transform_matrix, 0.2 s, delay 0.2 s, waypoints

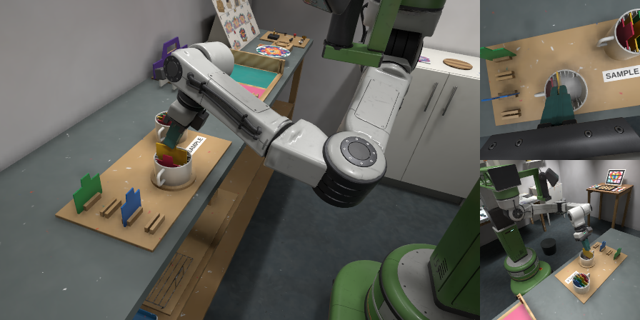R 759 203 124, 39 -2 -92, -6 -100 -1, 2. Camera 448 833 579, 18 -79 -58, -96 -28 9
matrix: 0.917 -0.058 0.394 0.759 -0.055 -0.998 -0.018 0.203 0.394 -0.005 -0.919 0.124; gripper: 0.002

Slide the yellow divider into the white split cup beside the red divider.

matrix: 0.917 -0.058 0.394 0.759 -0.055 -0.998 -0.018 0.203 0.395 -0.005 -0.919 0.091; gripper: 0.000
